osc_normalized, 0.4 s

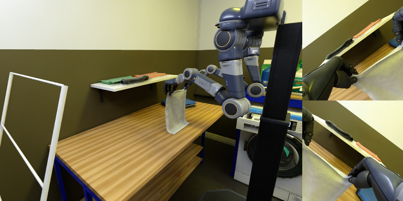R 463 -102 1100, 40 12 -91, 91 9 41, 0, tips 15 42 124, 22 51 126, 4 52 126, -13 47 122, -27 49 109. L 465 104 1100, 39 -12 -91, -91 10 -40, 0, tips 14 -40 125, 26 -51 125, 5 -51 127, -12 -47 122, -28 -49 109. Base. Camera -140 989 1354, 63 -72 -28, -76 -65 -3

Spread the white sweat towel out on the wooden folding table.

[0.160, 0.000, -0.145, 0.000, 0.000, 0.000, 0.99, 0.000, 0.000, 0.000, 0.000, 0.000, 0.000, 0.000, 0.000, 0.000, 0.000, 0.000, 0.000, 0.000, 0.000, 0.000, 0.159, -0.001, -0.150, 0.000, 0.000, 0.000, 1.00, 0.000, 0.000, 0.000, 0.000, 0.000, 0.000, 0.000, 0.000, 0.000, 0.000, 0.000, 0.000, 0.000, 0.000, 0.000, 0.000, 0.000, 0.000]
